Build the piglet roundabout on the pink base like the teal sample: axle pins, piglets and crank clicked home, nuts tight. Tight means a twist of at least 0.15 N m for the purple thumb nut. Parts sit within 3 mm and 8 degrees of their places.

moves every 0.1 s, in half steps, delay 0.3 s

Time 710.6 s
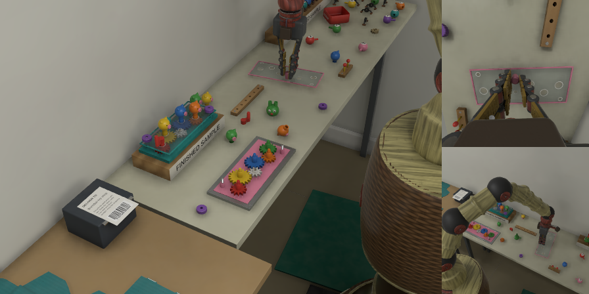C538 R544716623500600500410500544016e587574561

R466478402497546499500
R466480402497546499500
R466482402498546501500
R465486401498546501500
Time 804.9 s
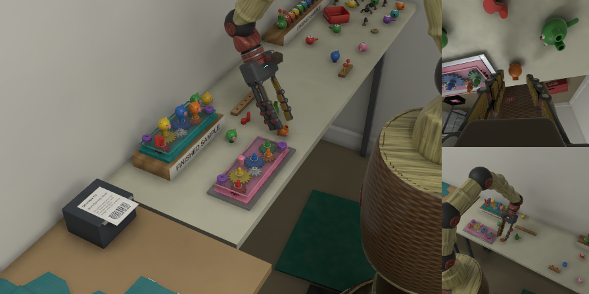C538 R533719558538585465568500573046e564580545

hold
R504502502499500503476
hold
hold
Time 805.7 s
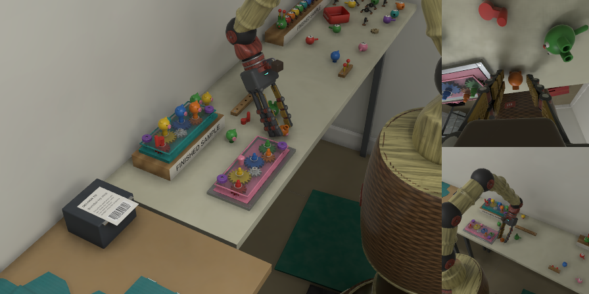C538 R533723557537586465568500573045e563582545

hold
hold
hold
R502502503500500500490
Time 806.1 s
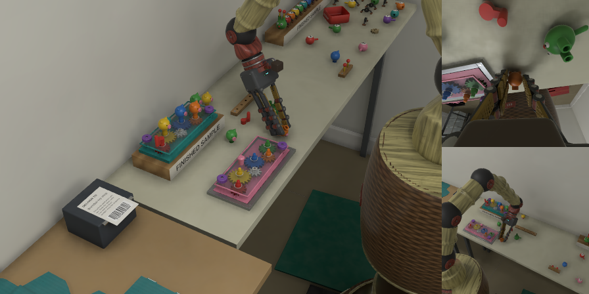C538 R533723557537586465568500573029e563582545

hold
hold
hold
hold
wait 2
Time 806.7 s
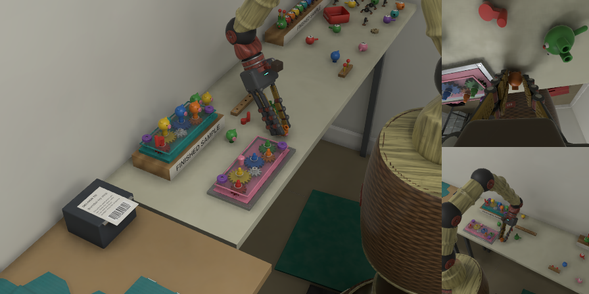C538 R533723558537586465568500573029e563582545

hold
R503500501
hold
hold
hold
R502502503
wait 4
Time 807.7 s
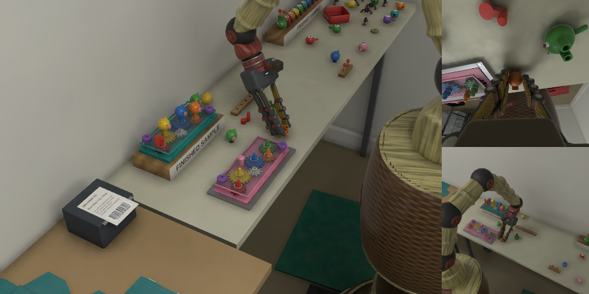C538 R533722557537586465568500573029e563582545

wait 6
R501490502506498506500
R501478502512496514500
R499476503520492523500
R499486503522492526500
R498494504523492528500
R496500508522494529500
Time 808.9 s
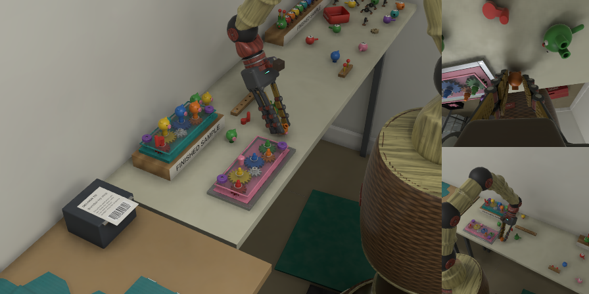C538 R533720557533590471567500575029e568574540

R496502508522494529500
R497502507522496529500
R496502505522496529500
R497502507522498529500
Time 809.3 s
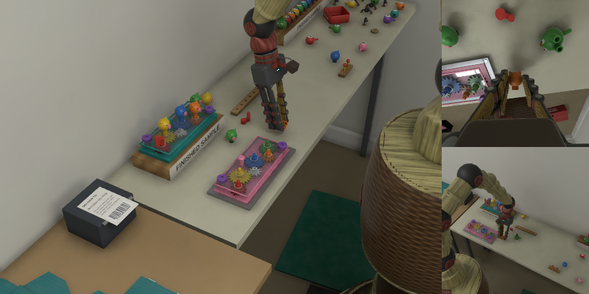C538 R532718558515598488563500578029e577566532

R499502510523490528500
R498500508522490526500
R507502517515500526500
R507520500512500521500
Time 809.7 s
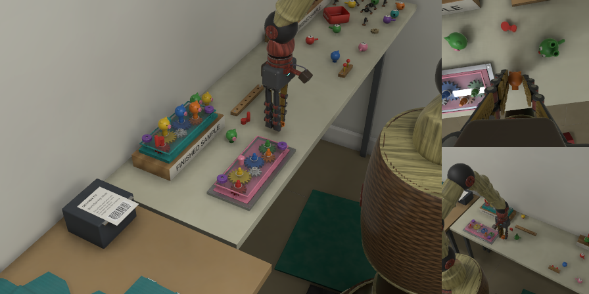C538 R531718559495600504561499579029e585562526

R504514502513492516500
R491500497514482517500
R488490508514484522500
R496498512516496528500
